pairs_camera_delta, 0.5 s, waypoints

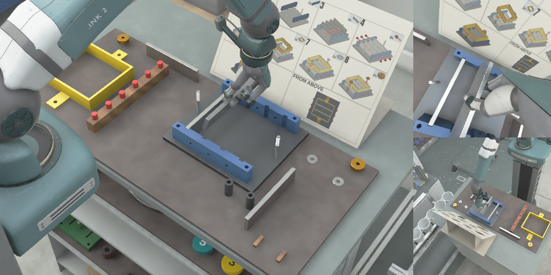R 60 -65 1365, -52 78 36, 66 10 74, 0, tips 46 45 118, 20 40 113, 6 40 64. Base. Camera 1079, 0 -67 -74

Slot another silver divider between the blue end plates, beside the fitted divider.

position x=+0 y=+10 z=+12 rotation rx=+0.2 ry=+0.2 rz=+0.0 thumb thumb_x=-10 thumb_y=+11 thumb_z=-2 index index_x=-1 index_y=-2 index_z=-1 middle middle_x=+0 middle_y=+0 middle_z=+0 | base forward=+0 left=+0 turn_left=+0.0
